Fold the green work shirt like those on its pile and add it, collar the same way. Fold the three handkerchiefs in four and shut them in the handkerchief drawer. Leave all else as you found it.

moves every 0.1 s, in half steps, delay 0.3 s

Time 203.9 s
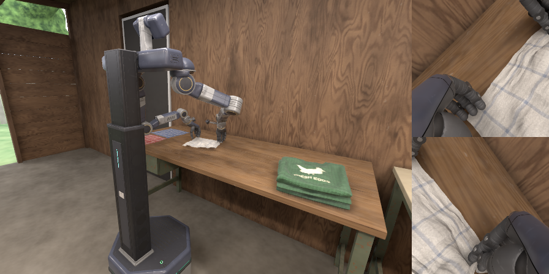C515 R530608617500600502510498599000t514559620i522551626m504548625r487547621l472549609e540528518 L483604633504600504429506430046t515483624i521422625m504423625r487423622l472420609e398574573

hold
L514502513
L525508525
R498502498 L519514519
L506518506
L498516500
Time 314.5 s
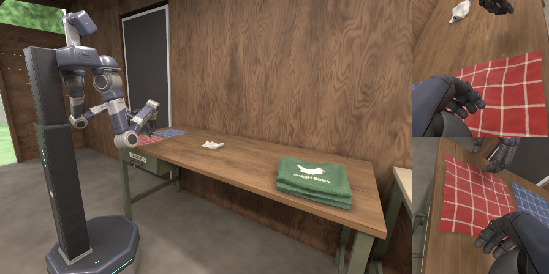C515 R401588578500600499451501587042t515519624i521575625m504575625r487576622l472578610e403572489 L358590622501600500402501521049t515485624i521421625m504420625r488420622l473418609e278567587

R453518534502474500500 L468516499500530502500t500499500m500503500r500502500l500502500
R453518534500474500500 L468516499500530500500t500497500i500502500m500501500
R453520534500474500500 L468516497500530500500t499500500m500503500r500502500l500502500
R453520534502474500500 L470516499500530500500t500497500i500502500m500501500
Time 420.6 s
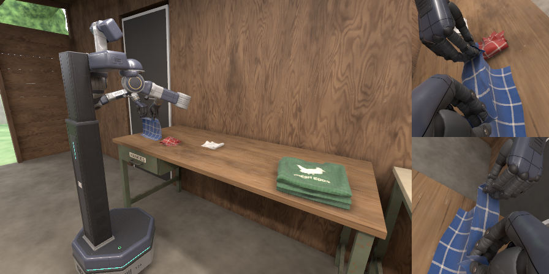C515 R400570634500600500436500577000t515541623i521556625m504556624r488551622l472553609e465526554 L368570658500600500410500544000t516458623i521443625m504443625r488448622l472446610e283541637

R517520519 L517518519
R517520519 L515518519
R517518519 L515518519
R517518519 L517518519
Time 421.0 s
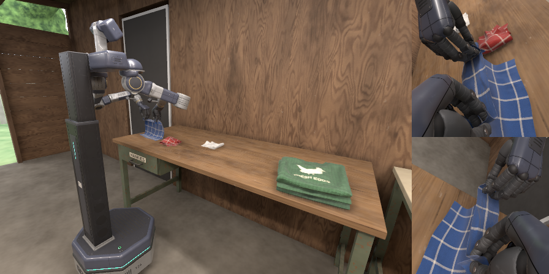C515 R404575639500600500436500577000t515541623i521556625m504556624r488551622l472553609e464527555 L373575664500600500410500544000t516458623i521443625m504443625r488448622l472446610e287541639

R517518519 L515518519
R515518517 L515518519
R515518517 L515518519
R517518517 L515518517
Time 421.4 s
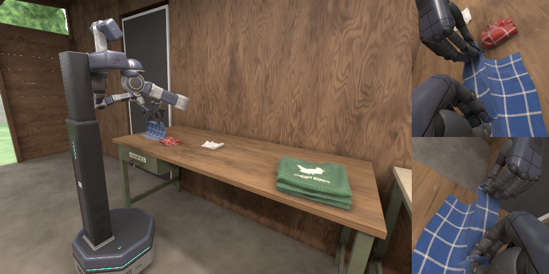C515 R408579643500600500436500577000t515541623i521556625m504556624r488551622l472553609e462529556 L376579668500600500410500544000t516458623i521443625m504443625r488448622l472446610e291541641

R515518517 L515518517
R513518517 L513518517
R513516515 L513516515
R510510508 L508510508
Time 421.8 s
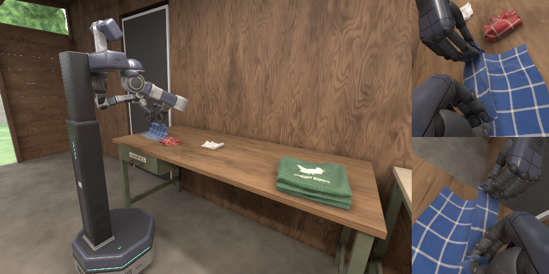C515 R411584648500600500436500577000t515541623i521556625m504556624r488551622l472553609e460531558 L380584673500600500410500544000t516458623i521443625m504443625r488448622l472446610e296541643

hold
hold
L500496496
hold
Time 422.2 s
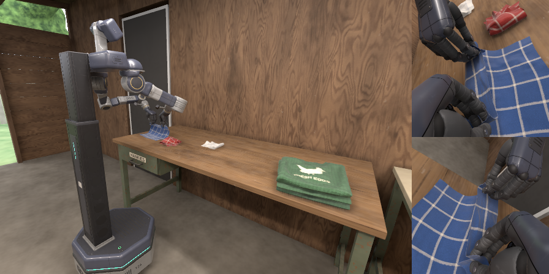C515 R413586651500600500436500577000t515541623i521556625m504556624r488551622l472553609e459532560 L382586676500600500410500544000t516458623i521443625m504443625r488448622l472446610e298541644

hold
R502498496
hold
hold
hold
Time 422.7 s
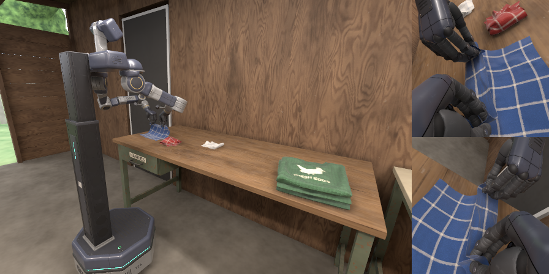C515 R413586651500600500436500577000t515541623i521556625m504556624r488551622l472553609e459532559 L382586676500600500410500544000t516458623i521443625m504443625r488448622l472446610e298541644

R494500492e504494500 L494500494500502500500
R489500486 L488502490500504500500e492496500
R485500483 L486502487500504500500
R483502483 L484502487500504500500
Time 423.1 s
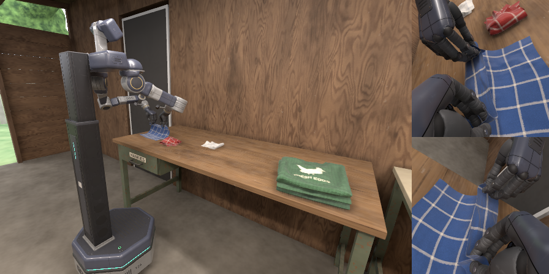C515 R413586650500600500436500577000t515541623i521556625m504556624r488551622l472553609e459532559 L381586675500600500411500545000t516458623i521443625m504443625r488448622l472446610e298542644

R485506483 L485504485500504500500
R485506483 L486504487500504502500
R485506483 L486506487500506502500
R485506483 L485508485
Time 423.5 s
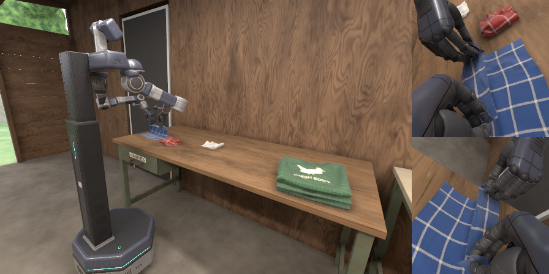C515 R409587647500600500436500577000t515541623i521556625m504556624r488551622l472553609e460532558 L378587673501600500412501547000t516458623i521443625m504443625r488448622l472446610e295542643

R483508483 L483508485500504500500
R481510483 L483510485500506500500
R481512483 L485512485
R483514483 L484512487500504500500
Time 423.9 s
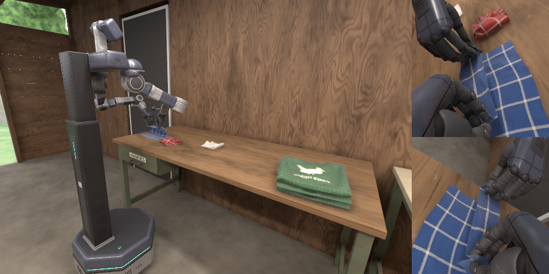C515 R405589644500600500436500577000t515541623i521556625m504556624r488551622l472553609e460534557 L374589670500600500414500551000t516458623i521443625m504443625r488448622l472446610e293543641

R483516481 L483514485500506500500
R481516481 L483516485500506500500
R483516483 L485516485
R485518483e498504498 L484516487502504500500
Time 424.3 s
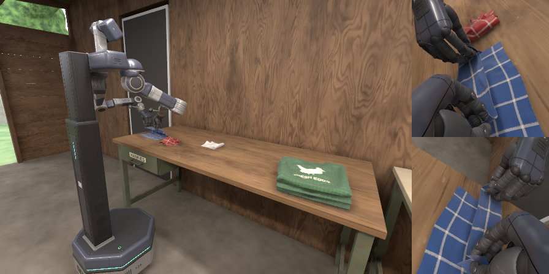C515 R402592641500600500436500577000t515541623i521556625m504556624r488551622l472553609e459536555 L371592668500600500416500554000t516458623i521443625m504443625r488448622l472446610e291545638

R485518485 L484518487
R487518485 L486520487500504500500
R487520485 L488520490500504500500
R488520488500498500500 L488518490500504502500e496502496
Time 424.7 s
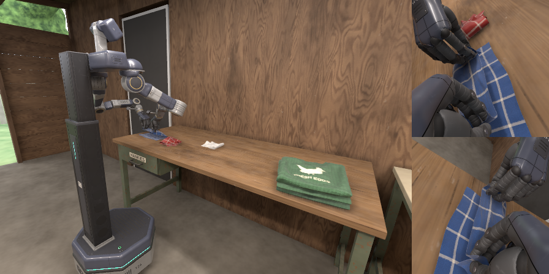C515 R398596638500600500436500577000t515541623i521556625m504556624r488551622l472553609e458538555 L368596665500600500417500556000t516458623i521443625m504443625r488448622l472446610e289548634

R488520488 L488520488e494502496
R488520488 L490520490500502500500
R488520488 L490520490500504500500
R490520488500498500500 L490518490500504500500
